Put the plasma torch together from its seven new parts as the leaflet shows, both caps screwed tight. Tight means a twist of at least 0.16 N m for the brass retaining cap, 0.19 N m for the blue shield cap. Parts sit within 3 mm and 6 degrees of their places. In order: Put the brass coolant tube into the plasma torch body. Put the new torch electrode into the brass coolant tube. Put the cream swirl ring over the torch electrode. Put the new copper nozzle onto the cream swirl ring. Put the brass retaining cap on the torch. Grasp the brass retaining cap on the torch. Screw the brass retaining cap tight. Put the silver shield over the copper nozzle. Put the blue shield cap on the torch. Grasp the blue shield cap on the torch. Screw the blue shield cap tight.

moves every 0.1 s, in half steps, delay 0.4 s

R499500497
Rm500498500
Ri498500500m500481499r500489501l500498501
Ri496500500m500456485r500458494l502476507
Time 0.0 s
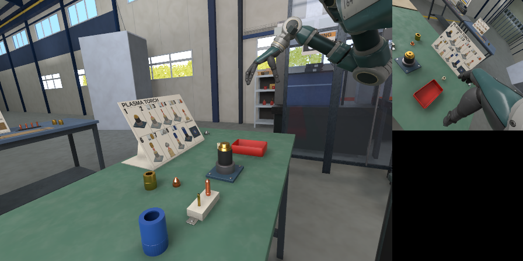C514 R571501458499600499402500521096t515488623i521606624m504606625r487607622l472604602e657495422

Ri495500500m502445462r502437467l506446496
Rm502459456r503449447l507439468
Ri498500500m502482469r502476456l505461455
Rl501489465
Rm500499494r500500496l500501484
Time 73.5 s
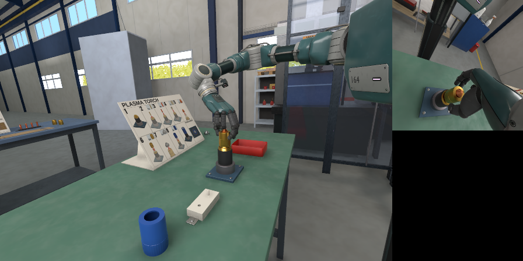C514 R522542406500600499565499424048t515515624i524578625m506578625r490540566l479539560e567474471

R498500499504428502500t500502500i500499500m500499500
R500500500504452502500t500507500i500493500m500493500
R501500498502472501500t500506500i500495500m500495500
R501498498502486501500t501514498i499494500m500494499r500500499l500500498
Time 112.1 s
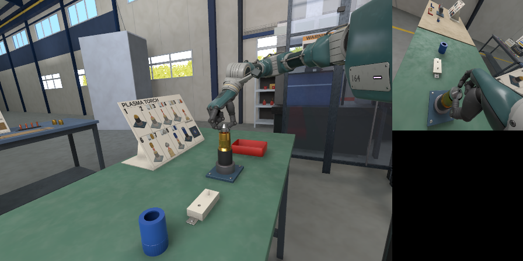C514 R522539405507599485413498450019t516523607i518568608m506546562r490543556l478542551e594484486

hold
hold
hold
hold
hold
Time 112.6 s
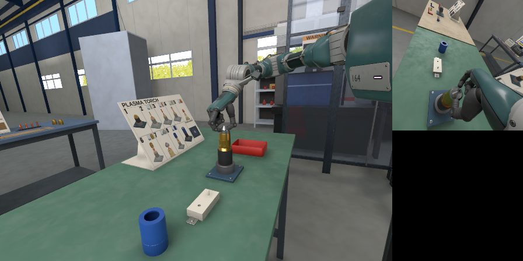C514 R522541406507599485413498450019t516523607i518568608m506546562r490543556l478542551e594485486

hold
R503500499t500502499i500496499
Rt500499500i500501500
hold
R502500496t500498500i500502500
Rt500497500i500503500
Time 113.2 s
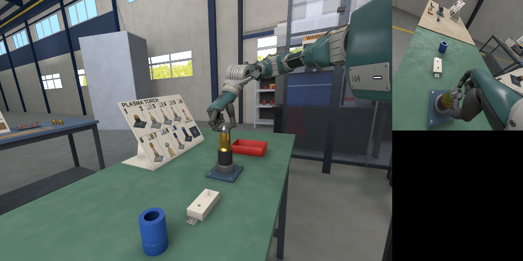C514 R522541405507599485413498450019t516523607i518568608m506546562r490543556l478542551e594485486

Rt499495500i499506500m500499502r500499502l500499501
Rt499494500i499508499m500499506r500498503l501498504
Ri499506499r500498506l501497504
Rt500498500i499503499m500500506r500499504l501499505
Rt501500500m500500505
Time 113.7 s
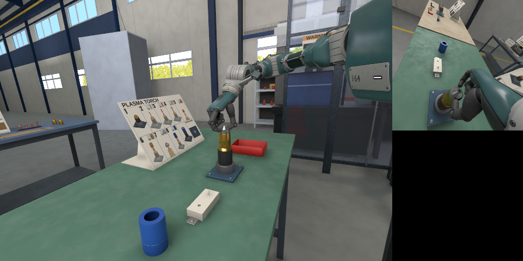C514 R522541406507599485413498450022t516521607i518570608m506546562r490543556l478542551e594485486

R501490498m500499505r500500502l500500502
R501476498l500500502
R504462497r500500502
R504452497m500500501r500500502l500500502
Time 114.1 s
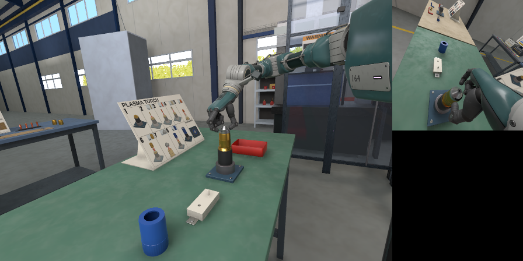C514 R522541406507599485413498450031t515516607i516578607m506544570r490541561l479539556e594485486

R502456496r500500502
R502468496l501500501
R502482496r500499501
Rr500499501
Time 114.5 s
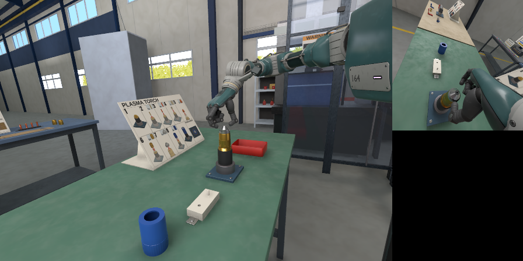C514 R522535406507599485413498450030t516516607i516578607m506543574r490541563l478539558e595482486

hold
hold
Ri500500501
Rt501498504i500504506m500500505
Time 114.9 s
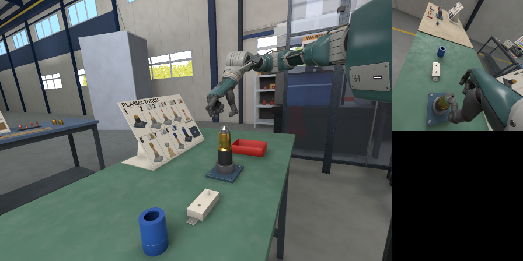C514 R522529406507599485413498450030t516516607i516578607m506543574r490541565l479539559e595481486

Rt502490513i502513515m499503523
Rt500481516i502522515m498525543
Rt498477511i504522509m499557543
Rt500482503i506510503m501558526
Rt499491500i506503501m502535507
Rt499496499i504501500m501515500
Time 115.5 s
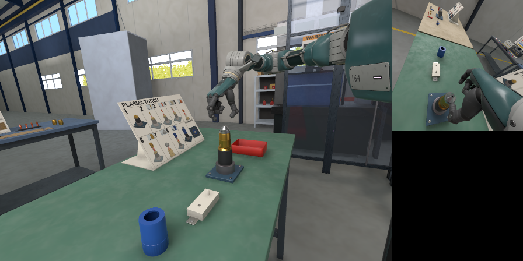C514 R522529406507599485413498450049t518506620i517593622m505547599r490540566l479539559e595481486

hold
hold
R501496485501492503500t500506502i500496501m500496500
R500494469503484504500t500511502i500490501m500490500
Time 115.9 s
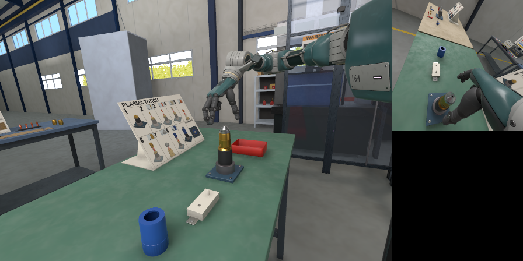C514 R522529406507599485413498450096t516489623i523604625m506602625r490540566l479539559e595481486

R496496440504480502500t500514501i500488501m500489500
R491502413505476503500t500511500i500489500m500489500e422500468
R484508396505472503500t500501500i499500500m500498500e408500460
R479510392505472503500t500515500i499492500m500490499r500500498l500500499e402506445
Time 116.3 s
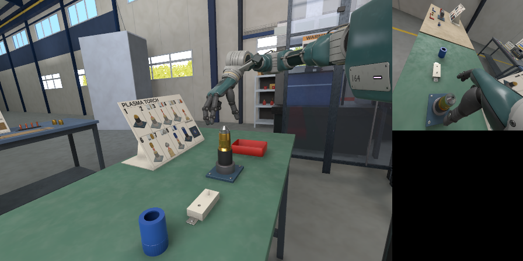C514 R522529404506599485415497447096t515491624i524602625m506604625r490540566l479539559e594481486

R474512394504472502500t500502500i500497500m500496500r500500501l500500501e406510438
R467514395503472504500t500509500i500496500m500495500r499500500l500500499e411510432
R459518398502474505500t500495499i501501499m500501500r500500501l500500501e415510423
R453518401502474505500
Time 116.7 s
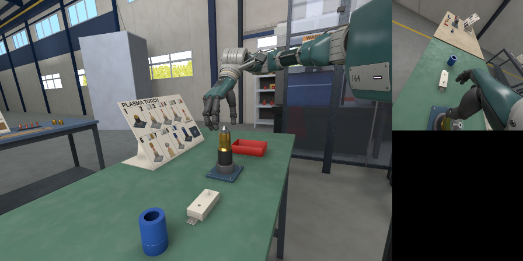C514 R519530386507599490427498432076t515502625i523593626m506593626r490540566l479539559e578481479

R445520407503474504500
R438522412502474505500
R433526418502474505500
R429528423502472505500
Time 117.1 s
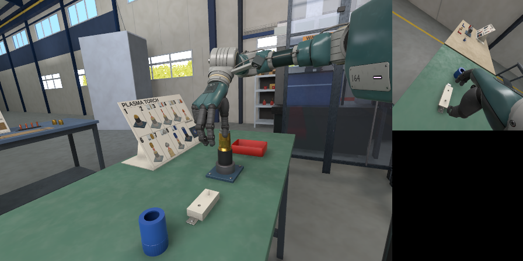C514 R511533364506600494442499418065t515508625i524588625m506588625r490540566l479539559e558483463

R423530429502472505500
R422534435502474505500
R430536448501476507500
R442536460501478507500
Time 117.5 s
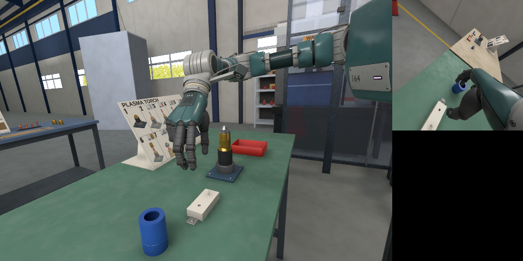C514 R495539344504600498463500407069t515505624i524588625m506589625r490540566l479539560e542489437

R461534474500484504500
R478528485501488503500
R491518496501492503500
R498508499
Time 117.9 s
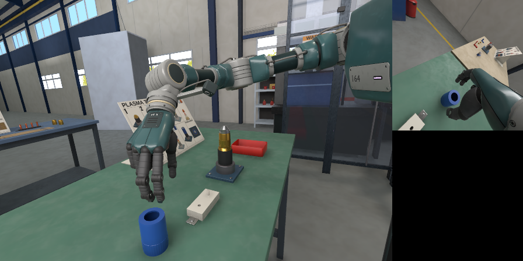C514 R479547332501600500481500402069t515505624i524588625m506589625r490540566l479539560e537495415

R502504501
hold
hold
hold
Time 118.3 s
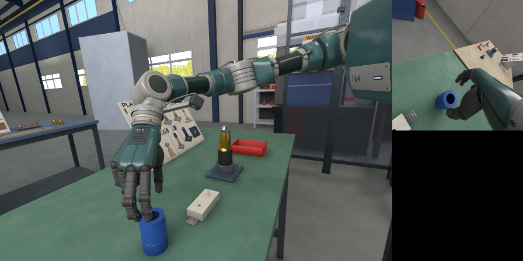C514 R476551330500600500487500401069t515505624i524588625m506589625r490540566l479539560e537497408

hold
hold
R502498501
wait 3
R501510503
R500522504
R500534504e504512493
R498538504
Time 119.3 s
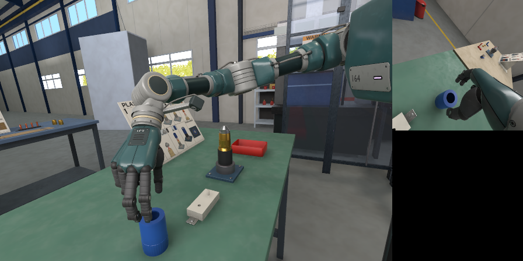C514 R476551330500600500487500401069t515505624i524588625m506589625r490540566l479539560e537497409

R498534504
R502528501
R503516499
R503506499
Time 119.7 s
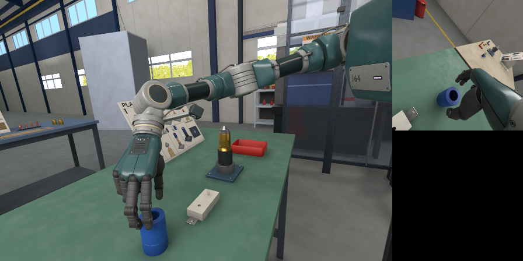C514 R475558332500600500487500401069t515505624i524588625m506589625r490540566l479539560e538500407

R503502499
hold
hold
Rt500504500i500496500m500497500
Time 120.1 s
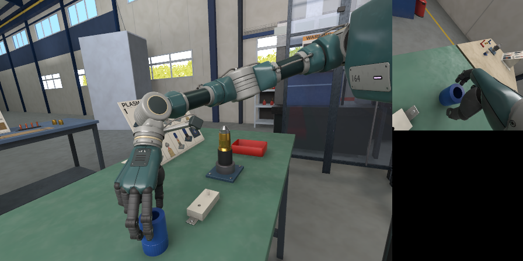C514 R475562332500600500487500401069t515505624i524588625m506589625r490540566l479539560e538502406

Rt500509500i500490500m500492500
Rt500513500i500487500m500488500
Rt500512500i500493500m501488500
Rt500504500i499500500m501495500
Rt500504500i499497500
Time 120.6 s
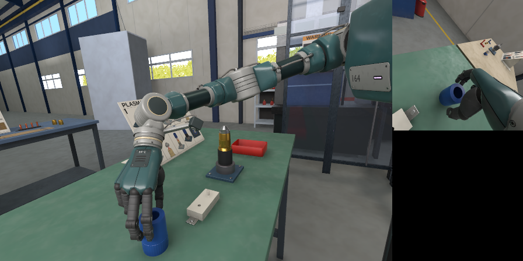C514 R475562332500600500487500401065t515507624i524586625m506587625r490540566l479539560e538502406

Rt501520496i499489498m499491497r500500498l500500498
Rt503535490i499481497m499483495r500500497
Rt504539487i498480496m499481494l501500497
Rt504540486i498478495m500479493r500500497l501501497
Rt504538488m500480494r500500497
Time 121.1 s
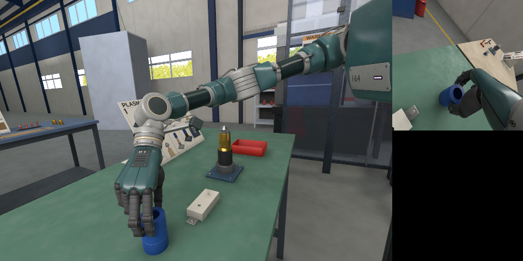C514 R475562332500600500487500401048t515515625i523578625m507578625r490540566l479539560e538502406

Rt503534490i498480496m500481495l500500498
Rt503529492i497483497m500484496r500500497l500500498
R503498499t502523495i498488498m500488497l500500498
R503490499500496500500t502516497i498491499m500491498r500501497l500501498
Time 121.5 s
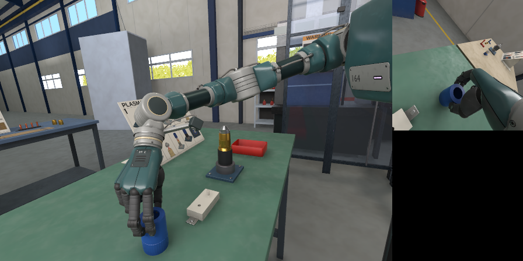C514 R475562332500600500487500401044t515518624i525576625m506577625r491540562l479540556e538502406

R504476500500490500500t502513498i499492499m500492498l500501498
R506454505499470502500t501512498i499493499m500493498r499501498l500501498
R511436514499450502500t501515498i499492499r499501499
R523422531500432500500t501522495i498489498m500490497l500501499
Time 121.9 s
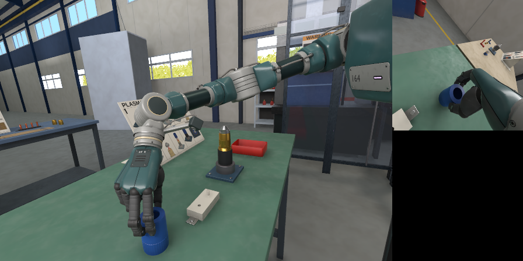C514 R475562332500600500487500401045t515517624i524576625m506577625r491540559l479540554e538502406

R534414548500420500500t502527494i498486498m500487497r500502499e488444474
R543416561500418500500t502528493i498486497e488436492
R548424570500420500500t502528493m500486496e492444507
R553434579501424498500m500487496e497454525
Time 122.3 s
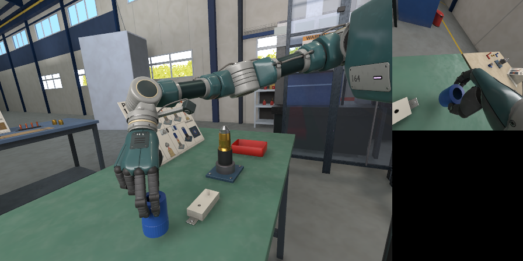C514 R476552334499600500514500401046t516516624i524576625m506577625r490541557l478541552e537498404

R555442583503428499500t502526494e501462543
R558448586503430499500e501458552
R560452587503432499500t502524495i498488498m500488497
R560458587503432499500t501523495m500489497
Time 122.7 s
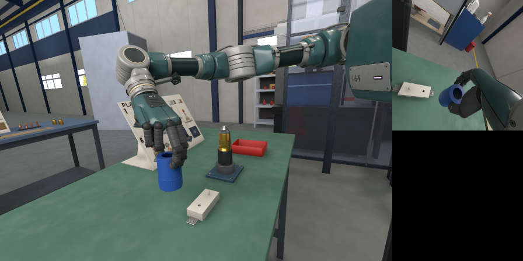C514 R486533349499600499572500431045t516517624i524576625m506576625r490543556l478542551e535484406

R559464589503430499500t501522495i499489498
R561466590501430498500m500490497
R563470591501432498500e531388564
R563472591503452499500e541390567
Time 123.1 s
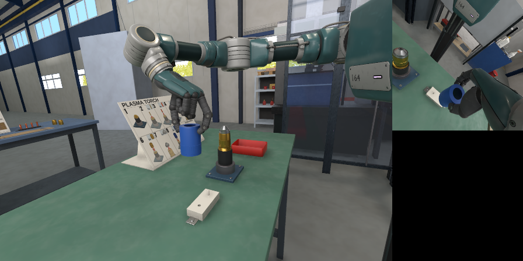C514 R498523368499600499597501475045t516516624i524576625m506576625r490543556l478542551e536477420

R563474591503476499500t502524495i498488498m500489497e548418570
R556482581501490498500e548442566
R546488569e543468559
R534494550e532488544
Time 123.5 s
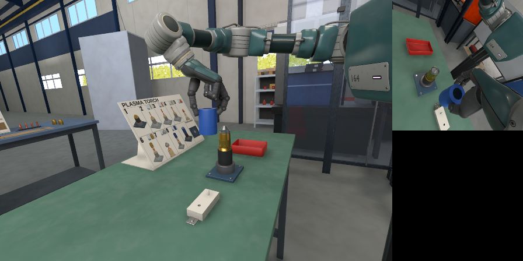C514 R510516387499600499598501520045t515516624i524576625m506576625r490543556l478542551e542460435

R524498534
R514500516
R508502506
hold
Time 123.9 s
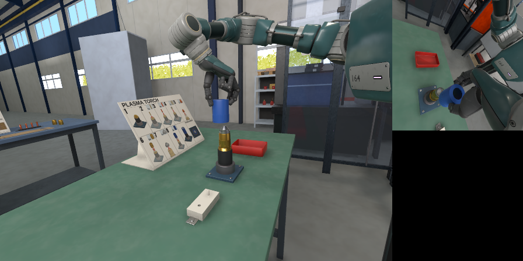C514 R520514403499600499597501525045t515516624i524576625m506576625r490543556l478542551e552452449

hold
hold
hold
hold
